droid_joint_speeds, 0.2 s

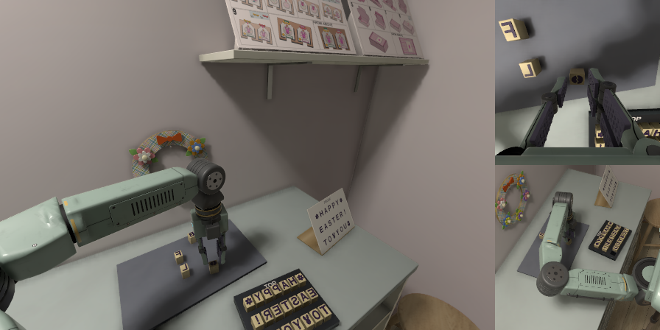R joints -33 110 85 109 69 88 -66, 642 -186 68, 0 0 -100, -18 -98 0, 31. Torso joints 617. Base. Camera 235 -48 531, 78 -48 -41, -52 -85 0

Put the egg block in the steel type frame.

[-0.01, -0.04, 0.05, 0.05, 0.05, -0.05, -0.02, 0.75, 0.000, 0.000, 0.000, 0.00]
